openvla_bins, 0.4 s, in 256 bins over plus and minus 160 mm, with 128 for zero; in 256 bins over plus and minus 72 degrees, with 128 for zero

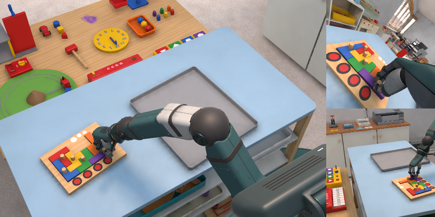R -214 148 1484, -5 65 76, -76 -51 39, 6, tips 15 35 124, 24 55 125, 7 58 125. Base. Camera 1277, 0 -64 -77

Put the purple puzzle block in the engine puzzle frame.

128 130 131 128 128 128 0 128 128 128 128 128 128 128 128 128 128 128 128
